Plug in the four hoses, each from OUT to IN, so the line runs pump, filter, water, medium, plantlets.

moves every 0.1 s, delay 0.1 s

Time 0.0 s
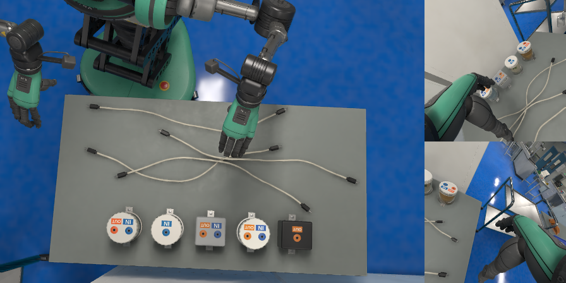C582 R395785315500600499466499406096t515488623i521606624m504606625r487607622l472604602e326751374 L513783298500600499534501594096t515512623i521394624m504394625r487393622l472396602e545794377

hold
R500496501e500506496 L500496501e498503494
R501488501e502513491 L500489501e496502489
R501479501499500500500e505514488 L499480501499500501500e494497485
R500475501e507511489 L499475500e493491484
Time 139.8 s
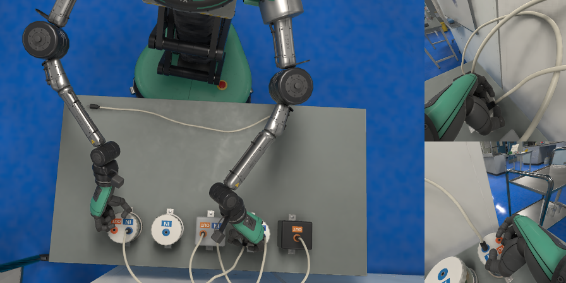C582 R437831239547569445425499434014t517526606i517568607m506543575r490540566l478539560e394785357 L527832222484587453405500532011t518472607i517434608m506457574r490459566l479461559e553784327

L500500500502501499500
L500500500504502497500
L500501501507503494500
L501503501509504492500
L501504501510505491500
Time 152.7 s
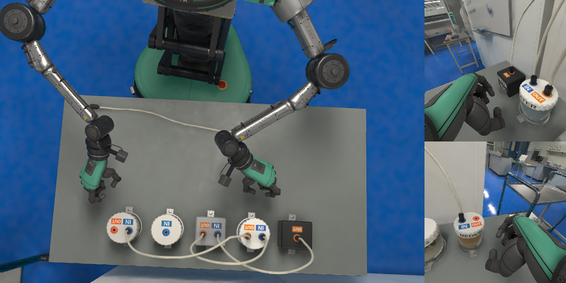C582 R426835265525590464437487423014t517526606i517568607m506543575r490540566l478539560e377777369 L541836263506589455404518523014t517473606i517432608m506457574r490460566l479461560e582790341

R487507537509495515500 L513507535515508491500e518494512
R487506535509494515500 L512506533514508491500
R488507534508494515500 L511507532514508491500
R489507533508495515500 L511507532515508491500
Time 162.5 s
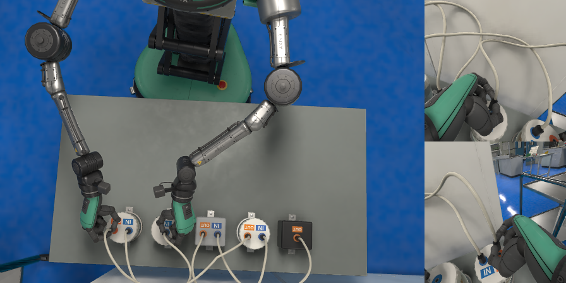C582 R432830232555568452437495422003t517534606i518558608m507545562r490543556l478542551e397784355 L470829229440566455444506583002t518466606i518442608m507454562r490456556l478458551e547780325

R500504499504500500500 L499506501494501506500
R499505499504500501500 L500505501494500505500
L500503501496500503500
R500501500501500500500
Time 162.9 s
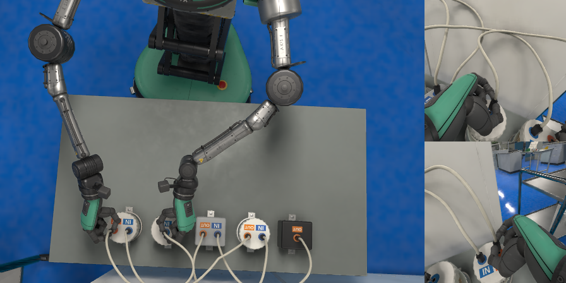C582 R432831232554571455437498422003t517534606i518558608m507545562r490543556l478542551e399784354 L470831230436559451444508582002t518466606i518442608m507454562r490456556l478458551e549784326

hold
hold
L500500500
hold
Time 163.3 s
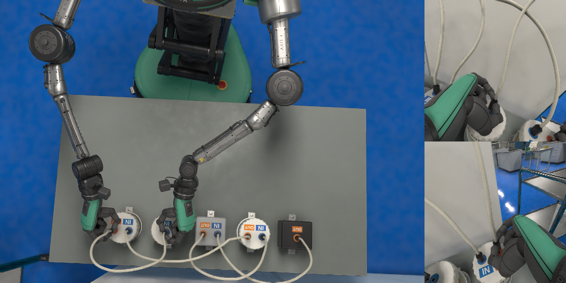C582 R432831232554571455437499422003t517534606i518558608m507545562r490543556l478542551e399784354 L470831229436558450444508582002t518466606i518442608m507454562r490456556l478458551e549784326

hold
hold
hold
hold
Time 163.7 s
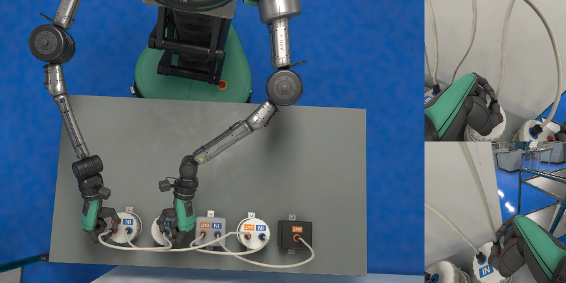C582 R432831232554571455437499422003t517534606i518558608m507545562r490543556l478542551e399784354 L470831229436558450444508582002t518466606i518442608m507454562r490456556l478458551e549785326

hold
hold
hold
hold
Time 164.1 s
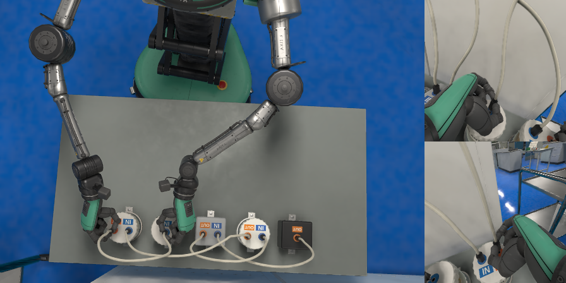C582 R432832232554571455437499422003t517534606i518558608m507545562r490543556l478542551e399784354 L470831229436558450444508582002t518466606i518442608m507454562r490456556l478458551e549785326

hold
hold
hold
hold
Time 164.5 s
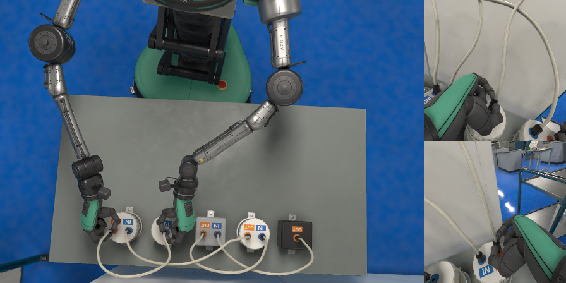C582 R432831232554571455437499422003t517534606i518558608m507545562r490543556l478542551e399784354 L470831229436558450444508582002t518466606i518442608m507454562r490456556l478458551e549785326

hold
hold
L500500500499500501500
R500500500501500500500 L500500500498500502500
R500500500501500499500 L500501501498500502500
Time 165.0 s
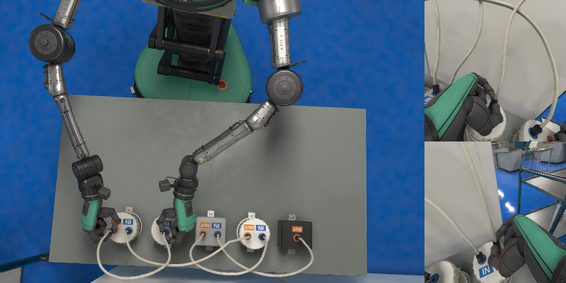C582 R432832232554571455437499422003t517534606i518558608m507545562r490543556l478542551e399784354 L470831229435557450444509582002t518466606i518442608m507454562r490456556l478458551e549785326

R500500500501500499500 L500500501498501502500
R500502501 L500502500e502508503
R500503501 L501503500500500501500e500509502
R500505500 L500505501e499507502
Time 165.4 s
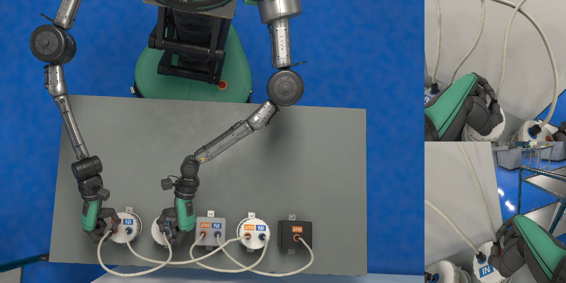C582 R432832232555571456437501422003t517534606i518558608m507545562r490543556l478542551e399784354 L470832229434555449444509583002t518466606i518442608m507454562r490456556l478458551e549788327

R500506500 L500506501
R501507501 L500506501500500499500
R500508501t502511494i503489494 L500506501501500498500
R499509501t502513493i503487492 L500508501503499496500t500489495i503513492
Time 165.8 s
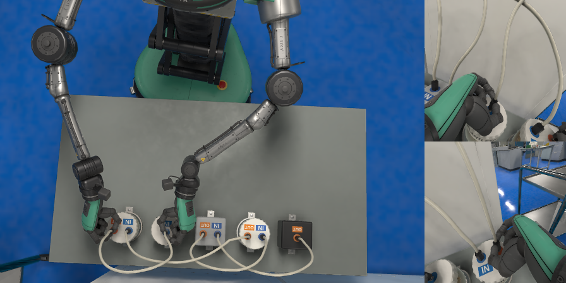C582 R432834232555571456437500422003t517534606i518559608m507545562r490543556l478542551e400785353 L470834230434555449444509583002t518466606i518442608m507454562r490456556l478458551e549789327

R499510500t501515491i502485490 L500510500505499494500t500487493i503515490
R499509500t501517490i501483489 Lt500485492i504517488
Rt501519489i502481488 L500508500t500483491i504519487
Rt502521488i503479486 L500506501501500499500t501481489i504520485
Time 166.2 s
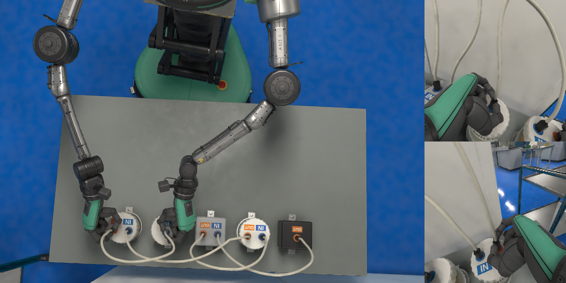C582 R432836232555571456437500422002t519535605i520558608m507545562r490543556l478542551e401786353 L470835230437561451444509582002t519466605i519442608m507454562r490456556l478458551e547788327

Lt501480488i505521484
Ri504479485
hold
L500505501
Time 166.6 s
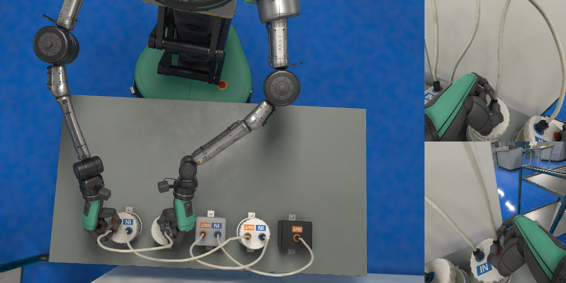C582 R432836232555571456437500422001t519535605i519558608m507545562r490543556l478542551e401786353 L470835230438561451444509582002t519465605i518442607m507454562r490456556l478458551e547788327

hold
hold
hold
hold
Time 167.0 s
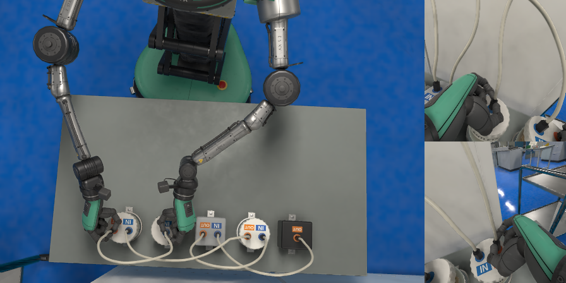C582 R432836232555571456437500422001t519535605i519559608m507545562r490543556l478542551e401786353 L470835229438561451444509583002t519465605i518442608m507454562r490456556l478458551e547788327

hold
hold
hold
hold
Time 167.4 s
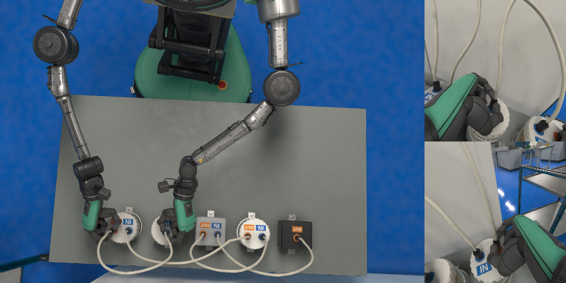C582 R432836232555571456437500422001t519535605i519559608m507545562r490543556l478542551e401786353 L470835229438561451444509583002t519465605i518442608m507454562r490456556l478458551e547788327

hold
hold
hold
hold
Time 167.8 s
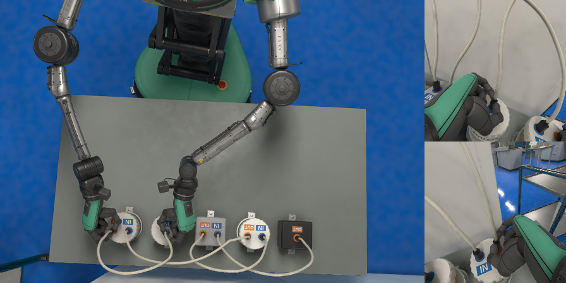C582 R432836232555571456437500422001t519535605i519559608m507545562r490543556l478542551e401786353 L470835229438561451444509583002t519465605i518442608m507454562r490456556l478458551e547788327

hold
Rt500519488i504478484
hold
Rt500517491i504481487 Lt500483491i504519487
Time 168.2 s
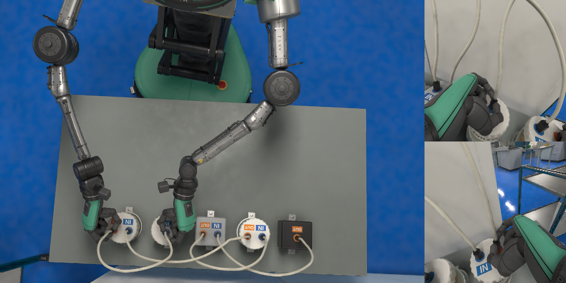C582 R432836232555571456437500422001t519535605i519558608m507545562r490543556l478542551e401786353 L470835229438561451444509583002t519465605i518442608m507454562r490456556l478458551e547788327

R501503501t500507496i501491495 L500503501t500492496i502509495
R501500501t500499500i500499500 L500501501t500501500i499500500
R501499502i500501500 L500499501i500499500
Rt500498500i500502500 L500499501501500500500t500502500i500498500
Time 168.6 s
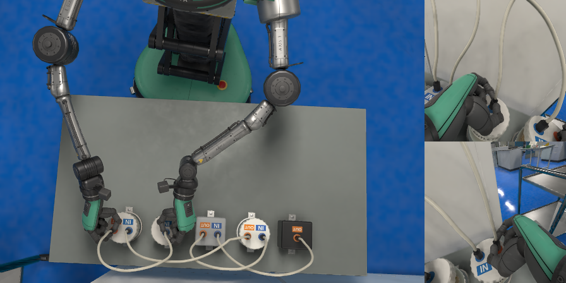C582 R432835232555571456437500422003t519534606i518560608m507545562r490543556l478542551e400785354 L470835230438562452444509583004t519466606i518441608m507454562r490456556l478458551e548788327

R500497500t500498500i500502500 L500497501503500499500t500503500i500498499
R500495500499500500500t500497500i500502499e497495500 L500495500505500499500t500503500
R500493501t500499500i500502500 L500493500506499498500i499499500
R499492501499500499500i500501500 L501493501506499498500t500499500i500499500m500500501
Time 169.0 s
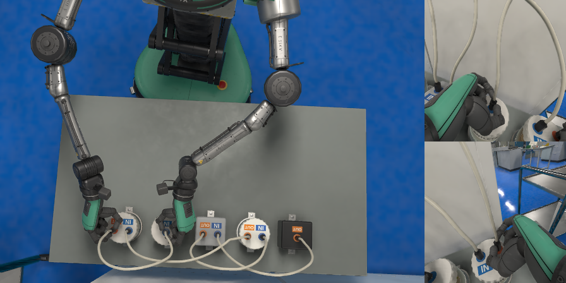C582 R432834232555571456437500422007t519531606i518563608m507545562r490543556l478542551e399784354 L470834230439565455444504583008t519470606i518439607m507454562r490456556l478458551e547786326

R499493501499500499500m500500501 L500493501505500499500t499499500i500498500m500501505r500500503l500500503
R500495501m500499505r500499502l500499501 L500496500504500499500m500502507r500503506l500501504
R501497500t499499501m500498507r500498506l500498505 L500498500503500499500t499500501m500502508r500503507l501503506
Rm500498507r500499505l500499504 Lm500500506r500501504l501502503
